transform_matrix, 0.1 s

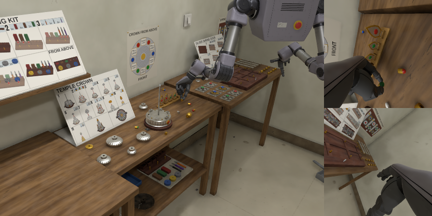R 308 -284 188, 12 -37 -92, 92 -30 25, 96, tips 15 -12 123, 26 105 124, 5 106 125, -16 106 122, -40 102 103. L 185 447 57, -59 24 -77, -74 -53 41, 2, tips 14 -33 124, 21 -56 126, 5 -44 64, -12 -41 57, -27 -39 52. Base. Camera -1541 937 888, 87 -18 -45, -18 -98 5
right matrix: 0.368 0.922 0.122 0.308 0.877 -0.301 -0.375 -0.284 -0.309 0.245 -0.919 0.188; gripper: 0.096; thumb: 0.015 -0.012 0.123; index: 0.026 0.105 0.124; middle: 0.005 0.106 0.125; ring: -0.016 0.106 0.122; little: -0.040 0.102 0.103
left matrix: 0.306 -0.745 -0.593 0.185 -0.814 -0.527 0.243 0.447 -0.494 0.409 -0.768 0.057; gripper: 0.002; thumb: 0.014 -0.033 0.124; index: 0.021 -0.056 0.126; middle: 0.005 -0.044 0.064; ring: -0.012 -0.041 0.057; little: -0.027 -0.039 0.052
base: 0.000 0.000 0.000

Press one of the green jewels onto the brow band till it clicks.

right matrix: 0.369 0.921 0.123 0.308 0.876 -0.300 -0.376 -0.283 -0.310 0.246 -0.918 0.188
left matrix: 0.089 -0.781 -0.618 0.158 -0.928 -0.290 0.234 0.464 -0.362 0.553 -0.751 0.064; gripper: 0.000; thumb: 0.017 -0.046 0.120; index: 0.020 -0.043 0.121; middle: 0.005 -0.045 0.063; ring: -0.012 -0.042 0.057
